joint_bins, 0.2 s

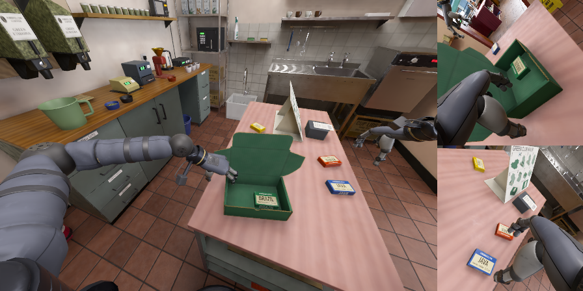R joints 73 59 -52 78 73 -74 5, 638 -420 238, -1 0 -100, 99 14 -1, 80, tips 15 -1 125, 24 94 125, 6 94 125, -10 40 66, -21 39 59. L joints 81 52 -90 115 88 -42 -28, 481 91 129, 22 -6 -97, -11 99 -9, 79, tips 15 0 125, 24 -94 126, 6 -94 125, -10 -41 66, -22 -39 59. Torso joints 656. Base. Camera 133 19 598, 75 17 -64, 23 -97 0

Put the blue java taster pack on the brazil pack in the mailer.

108 129 127 125 126 149 124 212 128 128 128 128 128 128 128 128 128 128 128 128 128 128 128 128 128 128 128 128 128 128 211 128 128 128 128 128 128 128 128 128 128 128 128 128 128 128 128 128 128 128
